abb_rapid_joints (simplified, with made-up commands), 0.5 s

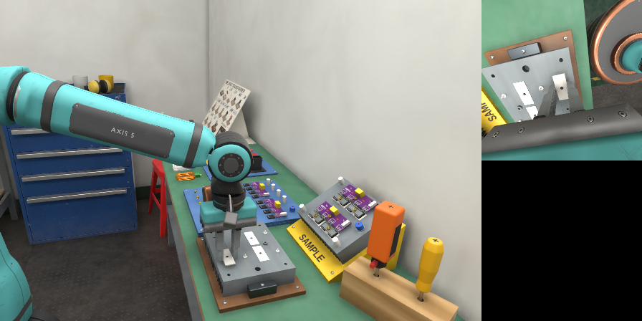R joints 55 -11 119 0 73 -102, 329 -380 52, 0 0 -100, -74 68 0, 21. Base. Camera -185 -689 497, 82 45 -36, 49 -87 3
MoveAbsJ [54.9,-11.4,118.6,0.2,72.9,-102.4], v10, fine, tool0;
g_MoveTo 21.1;
Set_base [0.0,0.0,0.0];

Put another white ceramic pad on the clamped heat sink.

MoveAbsJ [54.8,-11.2,119.0,0.2,72.4,-102.3], v10, fine, tool0;
g_MoveTo 36.1;
Set_base [0.1,0.0,0.0];
